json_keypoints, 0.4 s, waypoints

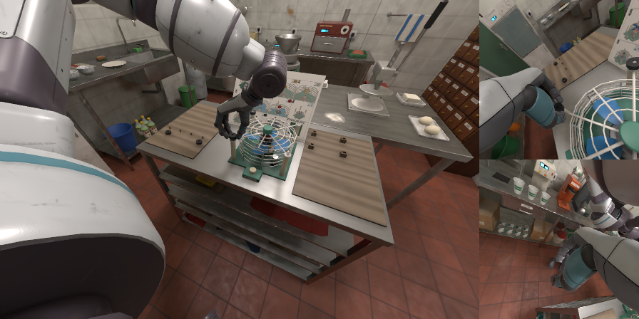R 620 -439 284, 0 0 -100, -100 9 0, 36, tips 21 30 153, 30 86 155, 6 86 155. L 548 420 146, -1 0 -100, 32 -95 0, 21, tips 21 -39 153, 29 -80 154, 6 -80 154. Base. Head 45 45. Camera 215 58 495, 50 50 -70, 71 -71 0
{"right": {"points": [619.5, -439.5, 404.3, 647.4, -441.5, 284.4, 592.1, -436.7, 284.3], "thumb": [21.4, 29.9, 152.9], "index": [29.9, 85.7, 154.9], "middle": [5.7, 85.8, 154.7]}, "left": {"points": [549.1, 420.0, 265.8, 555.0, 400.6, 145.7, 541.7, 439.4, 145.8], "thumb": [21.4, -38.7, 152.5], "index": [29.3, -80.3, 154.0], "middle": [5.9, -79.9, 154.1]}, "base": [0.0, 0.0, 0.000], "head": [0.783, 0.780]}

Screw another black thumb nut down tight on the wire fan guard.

{"right": {"points": [619.5, -439.5, 404.4, 647.4, -441.6, 284.5, 592.0, -436.8, 284.4], "thumb": [20.7, 30.2, 153.0], "index": [30.0, 85.8, 155.0], "middle": [5.6, 85.6, 154.7]}, "left": {"points": [548.6, 418.2, 265.6, 547.3, 406.1, 145.5, 548.2, 431.5, 145.6], "thumb": [24.4, -52.7, 148.5], "index": [29.3, -70.3, 152.0], "middle": [5.8, -73.9, 152.1]}, "base": [0.0, 0.1, 0.000], "head": [0.781, 0.780]}
